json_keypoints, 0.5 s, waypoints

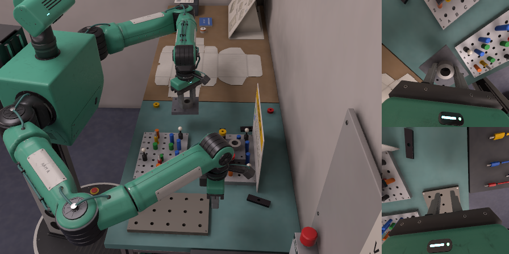R 662 -243 974, 0 0 -100, 18 -98 0, 25. L 469 173 992, 0 0 -100, -59 -81 0, 41. Camera 790 -939 1886, -20 72 -66, 97 24 -3
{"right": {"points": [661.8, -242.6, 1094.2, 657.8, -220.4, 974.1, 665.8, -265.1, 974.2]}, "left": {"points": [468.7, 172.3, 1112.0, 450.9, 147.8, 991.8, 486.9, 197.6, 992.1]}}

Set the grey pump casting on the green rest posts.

{"right": {"points": [661.5, -242.9, 1093.9, 657.6, -220.8, 973.9, 665.6, -265.5, 974.0]}, "left": {"points": [445.3, 76.5, 1114.7, 450.5, 51.6, 994.6, 440.6, 102.1, 994.8]}}
